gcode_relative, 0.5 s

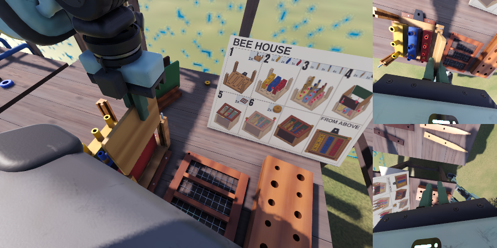R 440 -365 302, 0 0 -100, -86 -51 0, 14. L 338 223 239, 1 0 -100, 15 -99 0, 7. Base. Head 29 52. Camera 189 36 479, 55 30 -78, 48 -88 0

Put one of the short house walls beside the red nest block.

T2 G91 G1 X0.7 Y0.1 Z-41.9 A0.0 B0.0 C0.0 S0.0
